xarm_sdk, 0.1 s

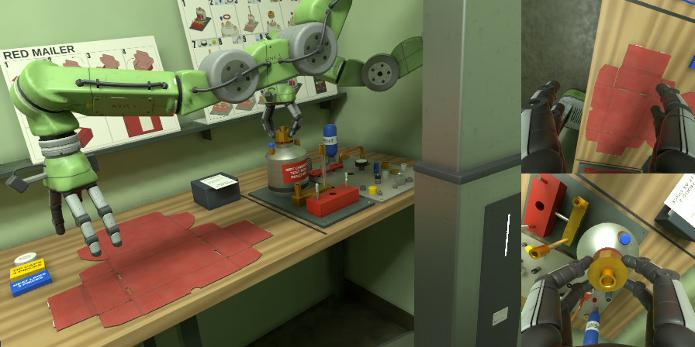R 424 186 196, 0 0 -100, 73 68 0, 38, tips 19 -27 146, 18 26 146, -18 26 146, -18 -26 146. L 73 764 179, 0 0 -100, 92 40 0, 126, tips 18 74 147, 18 -74 147, -18 -74 147, -18 74 147. Base. Camera -633 701 458, 88 -35 -31, -41 -91 -12
right.set_servo_cartesian([424.0, 185.5, 196.2, -179.8, 0.1, 133.1])
right.set_gripper_position(253)
right.move_thumb(18.5, -27.5, 146.0)
right.move_index(18.4, 26.1, 145.9)
right.move_middle(-18.4, 25.9, 145.7)
right.move_ring(-18.4, -26.2, 145.8)
left.set_servo_cartesian([73.1, 763.7, 179.3, -179.9, 0.1, 113.4])
left.set_gripper_position(850)
left.move_thumb(18.4, 74.0, 146.6)
left.move_index(18.4, -74.1, 146.5)
left.move_middle(-18.4, -74.1, 146.5)
left.move_ring(-18.4, 74.1, 146.5)
base.move(0.0, 0.0, 0.0)

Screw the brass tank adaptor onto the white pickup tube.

right.set_servo_cartesian([423.9, 185.0, 195.3, -179.7, 0.1, 104.6])
right.set_gripper_position(151)
right.move_thumb(17.8, -9.4, 140.0)
right.move_index(19.4, 0.2, 136.0)
right.move_middle(-17.4, 0.8, 136.7)
right.move_ring(-17.4, -0.1, 135.8)
left.set_servo_cartesian([73.2, 763.5, 179.3, -180.0, 0.1, 113.4])
base.move(0.1, 0.0, 0.0)
